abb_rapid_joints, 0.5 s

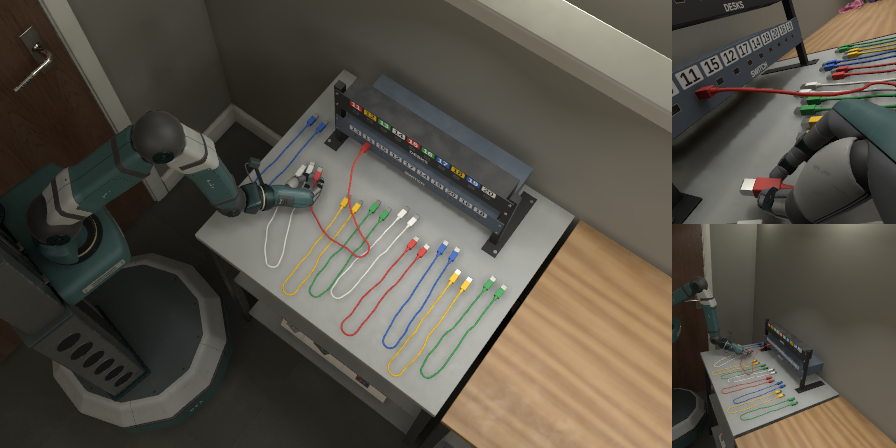R joints 25 47 125 -59 71, 598 -213 827, 84 23 -49, 27 -96 1, 2, tips 16 34 124, 16 57 126, 7 45 63. Torso joints 573. Base. Camera 110 -866 2480, 25 29 -92, 75 -67 -1
MoveAbsJ [25.3,46.8,125.0,-59.1,70.7], vmax, fine, tool0;
g_MoveTo 2.2;
Set_thumb [15.7,33.8,124.0];
Set_index [15.9,57.2,125.6];
Set_middle [6.8,44.7,63.2];
Set_torso [572.7];
Set_base [0.0,0.0,0.0];

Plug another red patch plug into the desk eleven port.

MoveAbsJ [25.1,31.8,122.6,-42.4,70.3], vmax, fine, tool0;
g_MoveTo 0.0;
Set_thumb [16.2,41.6,121.9];
Set_index [17.1,48.2,122.6];
Set_middle [6.8,44.2,63.0];
